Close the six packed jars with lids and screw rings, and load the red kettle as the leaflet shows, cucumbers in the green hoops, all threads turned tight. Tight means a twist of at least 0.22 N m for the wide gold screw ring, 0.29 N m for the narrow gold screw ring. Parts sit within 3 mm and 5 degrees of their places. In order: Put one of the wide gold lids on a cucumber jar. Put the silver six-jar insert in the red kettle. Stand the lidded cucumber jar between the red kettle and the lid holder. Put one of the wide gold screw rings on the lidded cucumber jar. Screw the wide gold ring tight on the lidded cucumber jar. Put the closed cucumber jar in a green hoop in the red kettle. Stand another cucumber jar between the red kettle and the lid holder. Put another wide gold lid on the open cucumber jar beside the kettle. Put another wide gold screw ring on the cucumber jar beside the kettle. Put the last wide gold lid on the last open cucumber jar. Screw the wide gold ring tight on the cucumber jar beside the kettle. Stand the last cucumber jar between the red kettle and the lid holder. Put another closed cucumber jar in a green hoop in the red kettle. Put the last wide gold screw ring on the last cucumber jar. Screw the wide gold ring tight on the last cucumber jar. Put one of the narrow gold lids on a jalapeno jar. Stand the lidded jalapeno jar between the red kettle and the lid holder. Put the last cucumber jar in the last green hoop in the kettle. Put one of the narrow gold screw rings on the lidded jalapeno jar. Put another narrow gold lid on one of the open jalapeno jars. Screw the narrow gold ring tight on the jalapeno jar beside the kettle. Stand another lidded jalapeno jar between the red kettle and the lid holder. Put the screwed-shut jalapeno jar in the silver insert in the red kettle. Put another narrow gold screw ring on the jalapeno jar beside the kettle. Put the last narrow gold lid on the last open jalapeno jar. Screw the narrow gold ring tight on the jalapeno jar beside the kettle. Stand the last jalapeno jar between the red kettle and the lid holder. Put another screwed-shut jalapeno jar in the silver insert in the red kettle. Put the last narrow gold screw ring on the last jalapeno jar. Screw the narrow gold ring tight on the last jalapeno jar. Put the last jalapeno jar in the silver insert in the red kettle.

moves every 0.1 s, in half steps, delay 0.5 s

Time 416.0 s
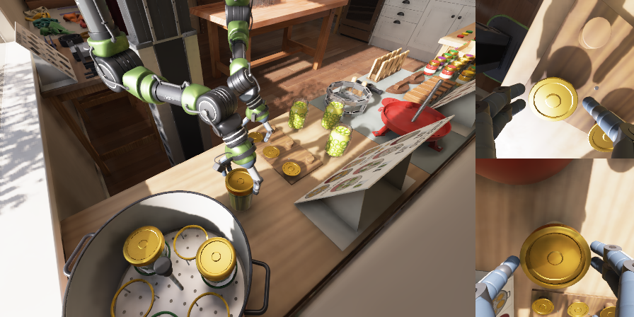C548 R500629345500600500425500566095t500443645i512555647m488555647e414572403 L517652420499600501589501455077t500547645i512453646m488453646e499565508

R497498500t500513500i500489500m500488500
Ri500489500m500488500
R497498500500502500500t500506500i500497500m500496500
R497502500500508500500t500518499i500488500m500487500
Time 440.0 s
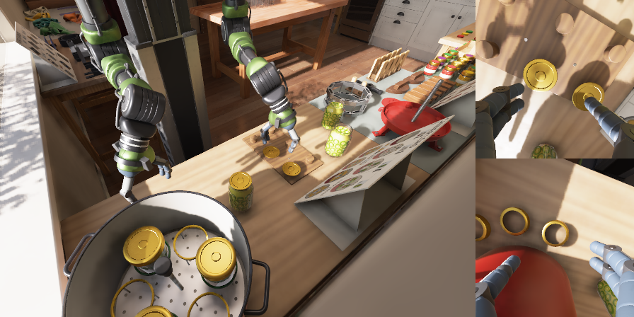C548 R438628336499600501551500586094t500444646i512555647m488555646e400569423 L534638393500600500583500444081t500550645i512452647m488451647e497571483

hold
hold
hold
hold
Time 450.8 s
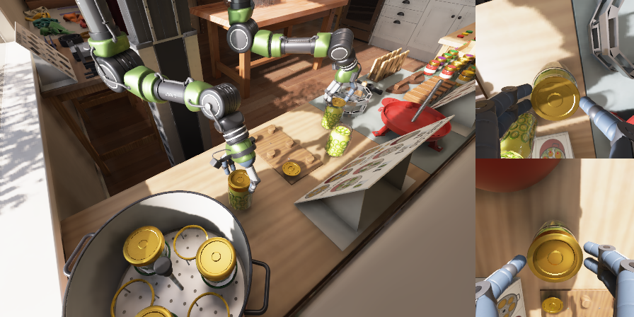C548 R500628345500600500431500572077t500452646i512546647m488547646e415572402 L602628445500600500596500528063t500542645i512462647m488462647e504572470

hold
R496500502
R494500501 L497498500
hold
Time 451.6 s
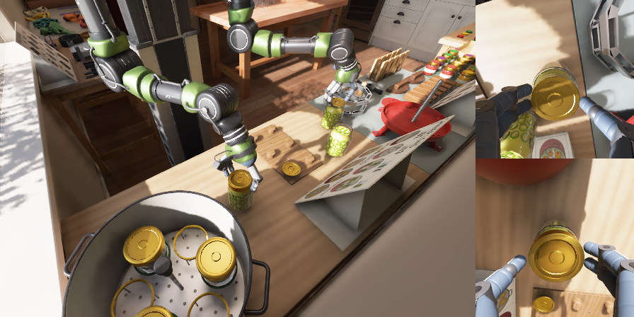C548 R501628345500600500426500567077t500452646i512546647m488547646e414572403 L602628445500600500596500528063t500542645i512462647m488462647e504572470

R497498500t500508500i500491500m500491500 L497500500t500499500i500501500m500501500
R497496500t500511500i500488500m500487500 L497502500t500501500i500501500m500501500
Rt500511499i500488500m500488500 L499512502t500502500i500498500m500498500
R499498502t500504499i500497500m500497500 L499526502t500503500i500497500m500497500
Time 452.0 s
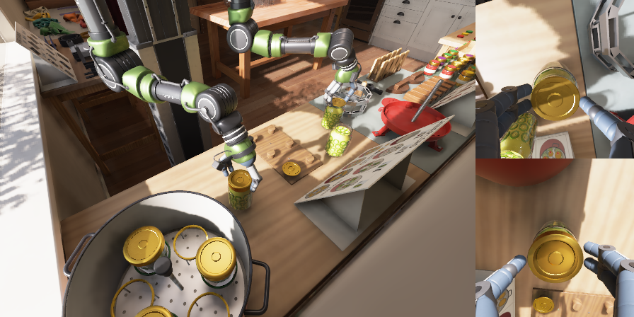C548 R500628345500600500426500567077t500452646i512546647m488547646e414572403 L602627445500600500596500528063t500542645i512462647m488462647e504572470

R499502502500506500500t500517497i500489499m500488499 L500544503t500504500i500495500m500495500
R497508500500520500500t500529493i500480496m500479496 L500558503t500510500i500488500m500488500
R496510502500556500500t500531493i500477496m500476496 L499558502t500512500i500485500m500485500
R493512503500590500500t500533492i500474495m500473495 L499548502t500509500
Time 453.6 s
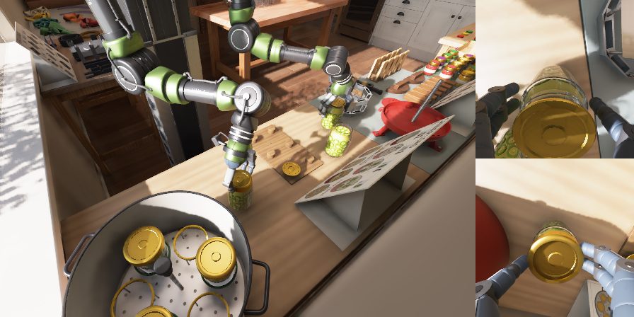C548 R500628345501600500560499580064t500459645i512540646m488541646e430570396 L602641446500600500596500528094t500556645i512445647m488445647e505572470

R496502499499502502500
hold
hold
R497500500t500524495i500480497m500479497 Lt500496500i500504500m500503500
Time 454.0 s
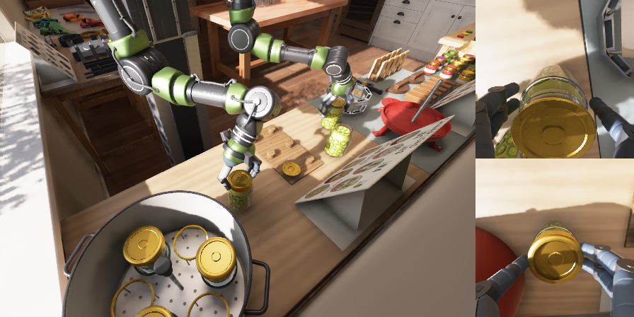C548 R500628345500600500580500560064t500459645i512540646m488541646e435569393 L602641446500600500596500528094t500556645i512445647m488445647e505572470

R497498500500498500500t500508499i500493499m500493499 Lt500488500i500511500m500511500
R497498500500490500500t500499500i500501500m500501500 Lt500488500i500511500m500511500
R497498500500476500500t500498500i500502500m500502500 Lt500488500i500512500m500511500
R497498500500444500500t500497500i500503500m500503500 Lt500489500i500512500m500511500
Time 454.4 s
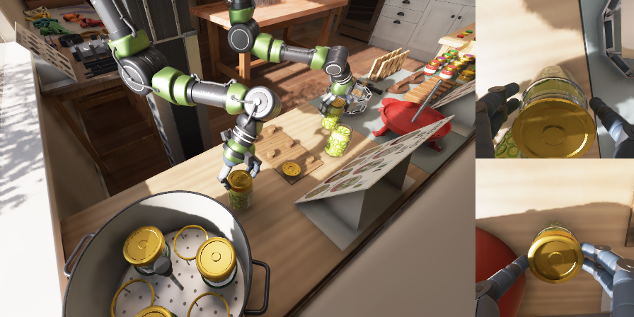C548 R500628345500600500581500559064t500459645i512540646m488541646e436569393 L602641446500600500596500528094t500556645i512445647m488445647e505572470

R499498502500414500500t500496500i500503500m500504500 Lt500494500i500504500m500504500
R497498500500392500500t500495500i500504500m500504500 Lt500482498i500512499m500513499
R497498500498384499500t500497500i500503500m500502500 Lt500471494i500521497m500522497
R498500499498380499500 Lt500468492i500524496m500524496
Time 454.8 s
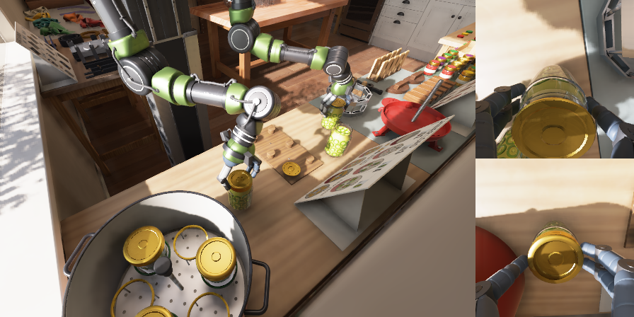C548 R500628345500600500579500562068t500457645i512542646m488543646e435569393 L602641446500600500596500528075t500546645i512454647m488454647e505572470

R498500499498380499500 Lt500467492i500526496m500526496
R498498499498380499500 Lm500527496
R497498500500384497500
R498498499498392496500
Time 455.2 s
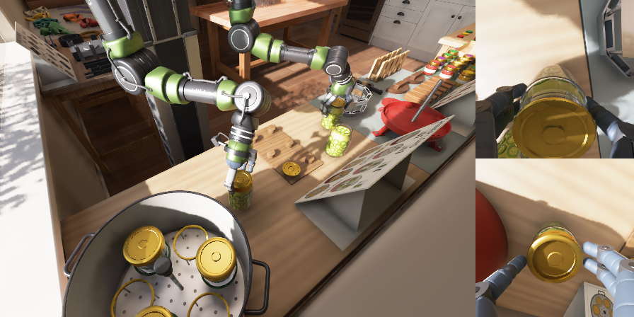C548 R500628345500600501539499592076t500453645i512546646m488546646e429570396 L602641446500600500596500528071t500544645i512456647m488455647e505572470

R500498500498408496500
R498498499498438496500t500500501
hold
hold
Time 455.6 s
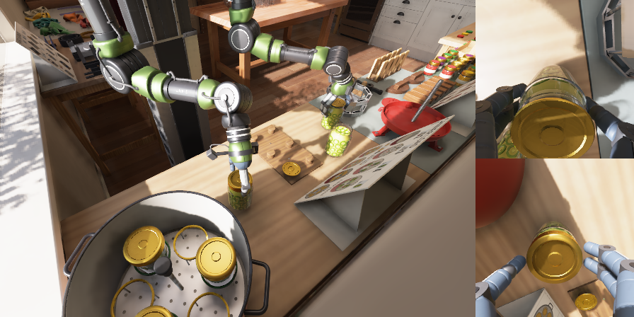C548 R500628345499600501468499595077t500452645i512547646m488546646e419572400 L602641446500600500596500528070t500543645i512456647m488455647e505572470

hold
hold
Rt500504500i500495500m500495500 L497484500
R498498503502500501500t500512500i500488500m500488500 L496468499
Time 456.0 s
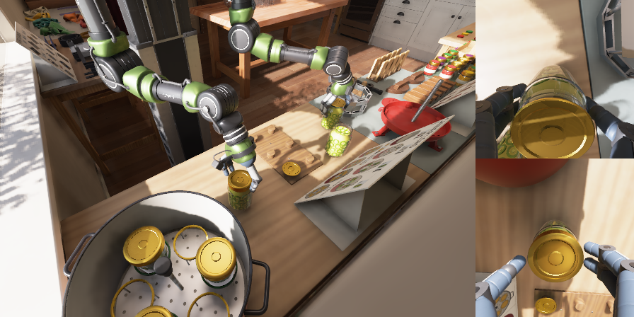C548 R500628345500600500427500568078t500452645i512547646m488546646e414572403 L602641446500600500596500528070t500543645i512456647m488455647e505572470

Ri500488500m500488500 L492446494500502500500
R497498500500502500500t500499500i500499500m500499500 L483432486500506500500
R497502500500508500500t500510498i500492499m500493499 L468426472500510500500
R494508501500520500500t500523496i500483498m500484498 L454434457500516500500
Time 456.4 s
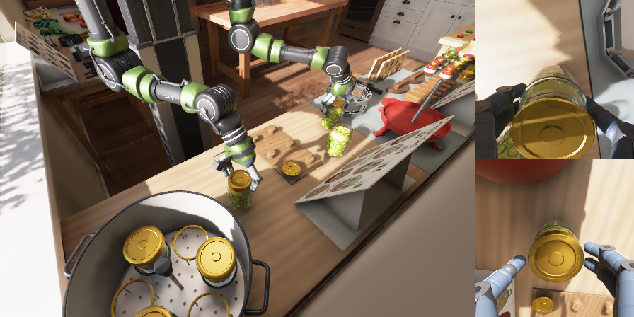C548 R500628345500600500425501567077t500452646i512547646m488546646e414572403 L602641446500600500596500528070t500543645i512456647m488455647e505572470

R493510503500554500500t500531492i500476496m500476496 L441450442500522500500
R493510503500590500500i500476496 L427466430500526500500
R493510503500616500500t500532492i500473495m500474495 L412478414500534500500
R494510501500626500500 L400484403500540500500
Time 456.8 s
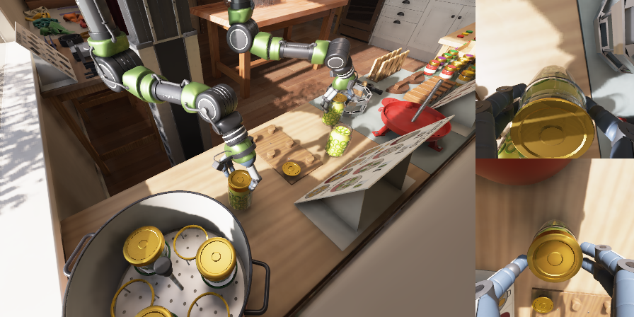C548 R500628345500600500426500567068t500457646i512542647m488541647e414572403 L601635445500600500596500527070t500543645i512456647m488455647e503572470

R494510501499628502500 L391486394499544502500
R494510501499628502500 L386486391499548502500
R494510501499630502500 L386486388499548502500
R496508502499626502500 L388486392499550502500
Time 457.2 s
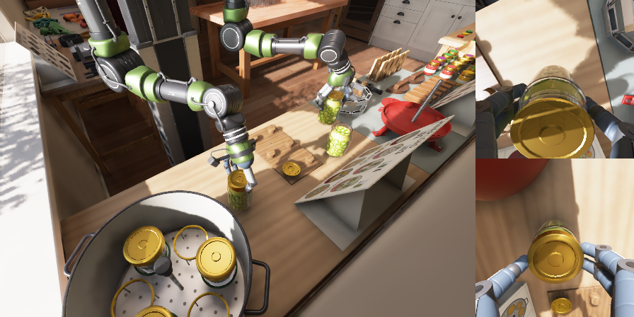C548 R500629345500600501453499588065t500459645i512541646m488541646e415572402 L590625434500600500599500513070t500543645i512456647m488455647e498572473

R496504502500608503500 L398486402499544502500
R497500500500584503500 L410488416499540502500
R497500500500552503500 L432490434497530500500
L451490452497522500500
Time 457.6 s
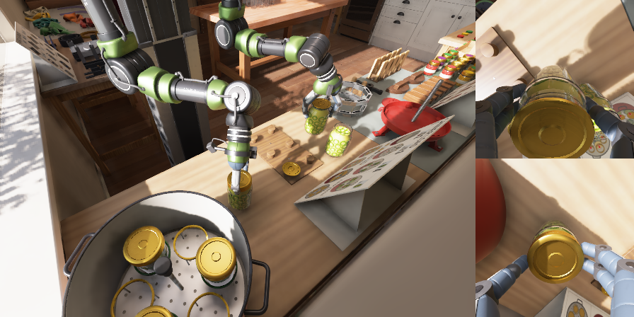C548 R500629345501600501526499596064t500459645i512541646m488540646e424571398 L572624416500600501599500487070t500543645i512456647m488455647e493572478

L470492473
hold
hold
hold
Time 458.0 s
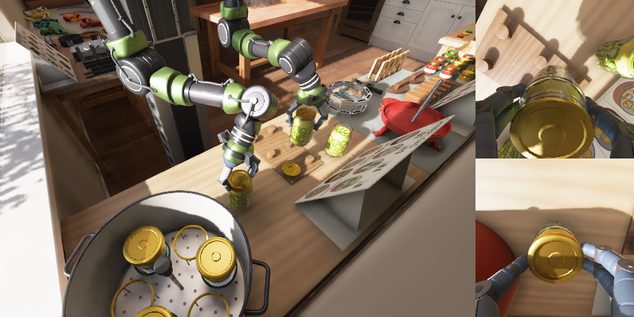C548 R499629345501600500574499567064t500459645i512541646m488540646e434569394 L557623401501600501593500464070t500543645i512456647m488455647e495572480

hold
hold
R497498500t500524495i500479497m500480497
R497498500499498502500t500508500i500493500m500493500
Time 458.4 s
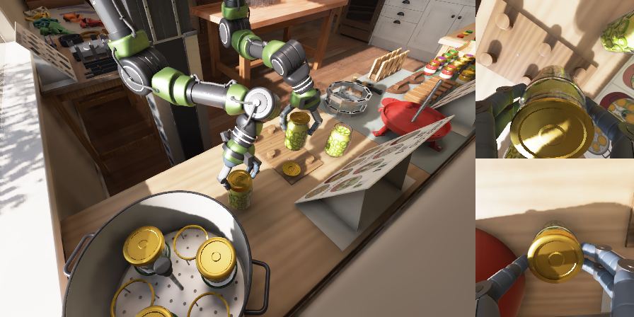C548 R500629345500600500581500559064t500459645i512541646m488540646e436569393 L550622395501600500589500455070t500543645i512456647m488455647e496572480

R497496500499490502500t500499500i500501500m500501500
R497498500500476500500t500498500i500502500m500502500
R499498502500444500500t500497500i500503500m500503500
R499498502500414500500t500496500i500503500m500504500 L497494500
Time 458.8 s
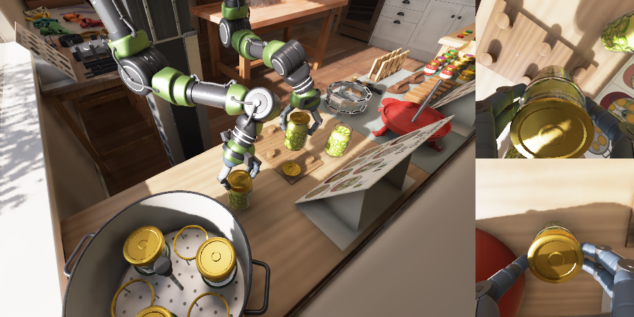C548 R500629345500600500581499559064t500459645i512541646m488541646e436569393 L551622395500600500589500455070t500543645i512456647m488455647e496572480

R499498502498392499500t500495500i500504500m500504500
R497498500498384499500i500502500
R497498500498380499500
R497500500498380499500
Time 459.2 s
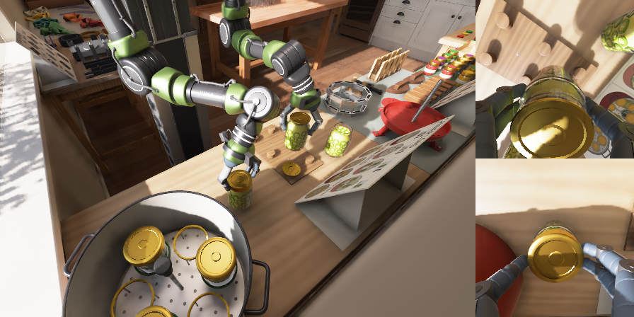C548 R500629345500600501575500566069t500457645i512544646m488543646e435569393 L551622395500600500589500455070t500543645i512456647m488455647e496572480

R499500502500380497500
R499498502500384497500
R500498500500392497500
R500496500498408496500
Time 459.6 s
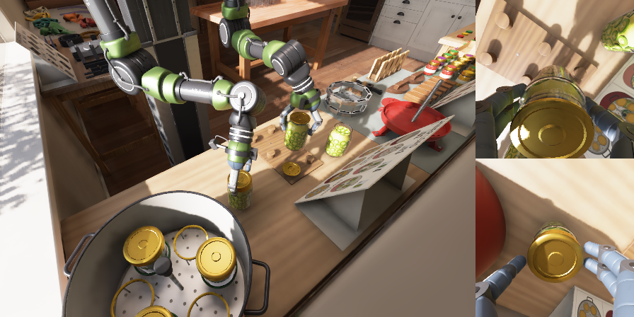C548 R500629345499600501522499598077t500452645i512547646m488547646e427571397 L551622395500600500589500455070t500543645i512456647m488455647e496572480

R500498500498438496500
hold
hold
hold
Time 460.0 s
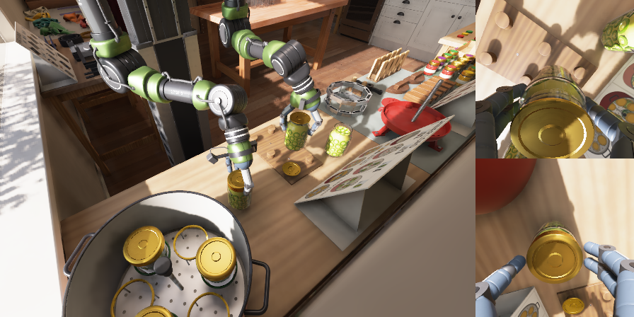C548 R500629345499600501453499588078t500452645i512547646m488547646e417572401 L551622394500600500589500455070t500543645i512456647m488455647e496572480

hold
Rt500505500i500496500m500495500
R496496502t500513500i500488500m500487500
Ri500488500
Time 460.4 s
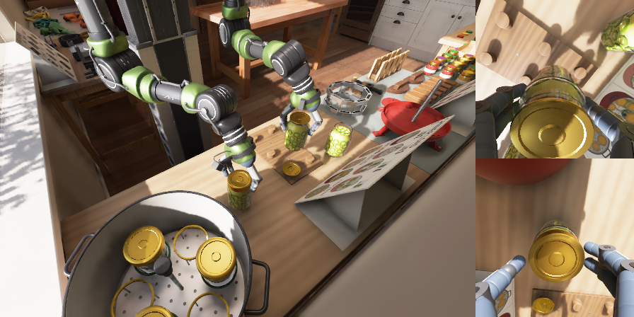C548 R500628345500600500426500567078t500452645i512547646m488547646e414572403 L551622394500600500589500455070t500543645i512456647m488455647e496572480

R497498500t500502500i500499500m500498500
R497506500500508500500t500513498i500492499m500491499
R496514502500520500500t500525495i500483497m500481497
R492520504502554501500t500531493i500476496m500475496
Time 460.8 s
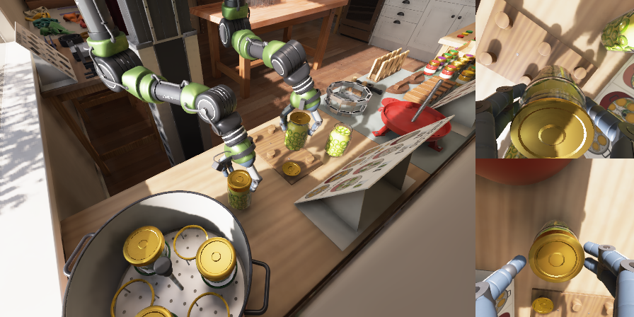C548 R500629345500600500426500567074t500454645i512545646m488545646e413572403 L551622394500600500589500455070t500543645i512456647m488455647e496572480

R491524506502588501500t500529493
R491526506502614501500t500532492i500474496m500473495
R491524506500628503500i500475496
R491524506500634503500m500474496
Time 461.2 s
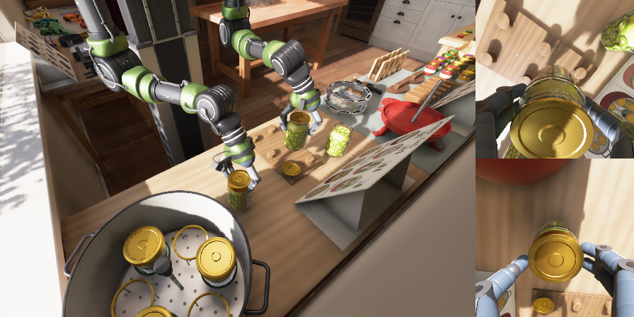C548 R500629345501600500427501569066t500459645i512542646m488543646e413572403 L551622395500600500589500455070t500543645i512456647m488455647e496572480

R491524506500634503500
R491522506500624503500
R491522506500608503500
R491522506500586503500
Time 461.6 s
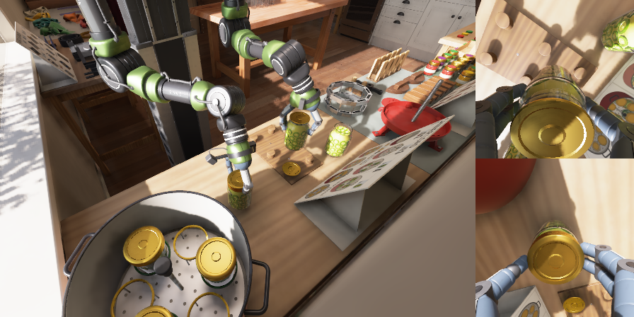C548 R500629345501600500461500592064t500459644i512541646m488541646e416572402 L550622395500600500589500455070t500543645i512456647m488455647e496572480

R491522506502568504500
R492520504502552504500
R492520504502542504500
R492520504500528503500
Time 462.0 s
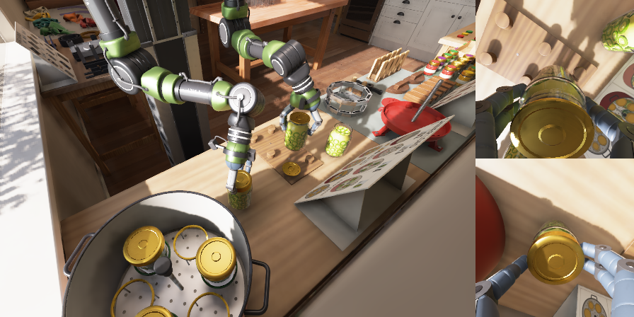C548 R499630345502600500544499590064t500459644i512540646m488541646e426571397 L550622395500600500589500455070t500543645i512456647m488455647e496572479

hold
hold
hold
R493504503
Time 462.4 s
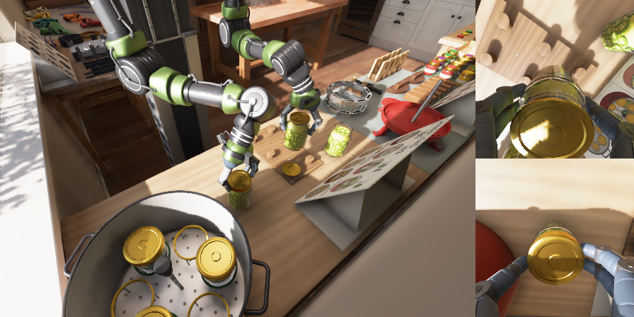C548 R499630346501600500575500566064t500460644i512541646m488541646e433569394 L550622395500600500589500455070t500543645i512456647m488455647e496572479

R493484503500500503500
R493458503500484503500
R496426502500466500500 L496494499500502500500
R498388503500446500500 L484494491500506500500
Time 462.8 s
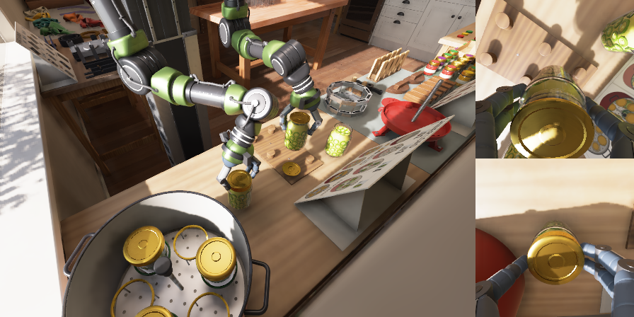C548 R499630346501600499580500560064t500460644i512541646m488541646e435569393 L550622395500600500589500455070t500543645i512456647m488455647e496572479

R496360502500436500500 L469494478500512500500
R493350493500438500500 L448498455500520500500
R492352480500446500500 L429500434500528500500
R489362457500458500500 L410504410499534502500
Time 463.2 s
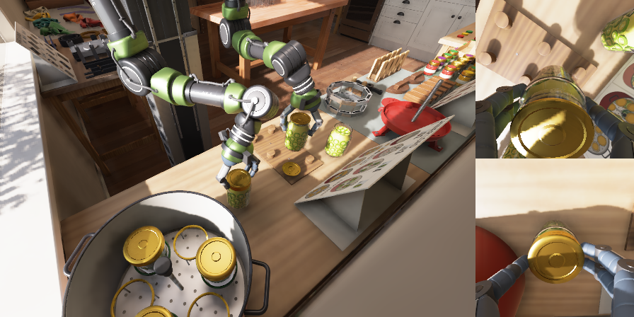C548 R499627346500600500577500564064t500460644i512541646m488542646e434569394 L551622394500600500589500455070t500543645i512456647m488455647e496572479

R486374438499468502500 L394504394499540502500
R480392419 L384504387499540502500
R477410405 L380504386500540500500
R472430391500508500500 L383504389499536502500
